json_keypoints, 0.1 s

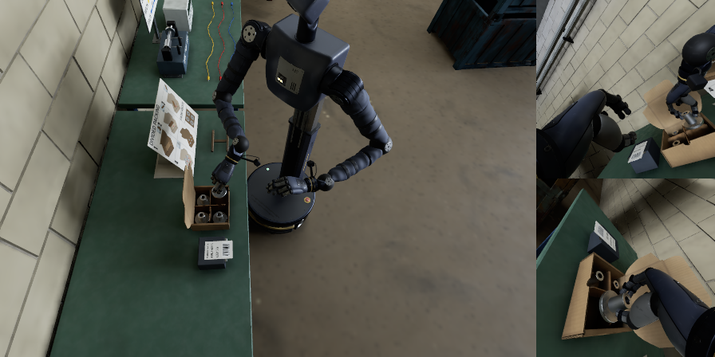R 543 3 126, 36 -20 -91, 88 40 26, 26, tips 14 26 124, 23 67 125, 6 67 125, -10 43 56, -22 42 51. L 443 222 239, 69 -48 -54, -45 31 -84, 33, tips 15 -23 124, 24 -71 125, 6 -70 125, -10 -40 66, -22 -40 59. Base. Camera 936 544 1284, -43 -30 -85, -66 75 7
{"right": {"points": [500.2, 27.1, 235.8, 523.1, -6.2, 120.5, 563.1, 11.9, 132.3], "thumb": [14.1, 26.1, 124.1], "index": [23.0, 66.5, 125.2], "middle": [6.0, 66.7, 125.0], "ring": [-9.9, 43.2, 55.9], "little": [-22.0, 42.1, 50.6]}, "left": {"points": [360.3, 279.6, 304.7, 431.1, 230.4, 217.2, 454.8, 214.1, 261.4], "thumb": [14.7, -22.8, 124.0], "index": [23.6, -70.9, 124.8], "middle": [5.9, -70.2, 124.7], "ring": [-10.1, -40.0, 66.1], "little": [-21.6, -39.6, 58.9]}, "base": [0.0, 0.0, 0.000]}

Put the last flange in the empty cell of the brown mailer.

{"right": {"points": [504.2, 33.0, 233.5, 531.6, 1.4, 120.0, 558.8, 13.3, 127.4], "thumb": [15.1, 45.0, 118.1], "index": [22.6, 58.1, 122.7], "middle": [5.8, 58.2, 122.0], "ring": [-10.1, 42.6, 55.7], "little": [-21.6, 42.1, 50.5]}, "left": {"points": [359.8, 279.0, 305.1, 430.7, 229.7, 217.6, 454.3, 213.4, 261.8], "thumb": [14.8, -22.6, 124.1], "middle": [5.9, -69.5, 124.6], "ring": [-10.2, -40.0, 66.2], "little": [-20.9, -39.6, 58.4]}}
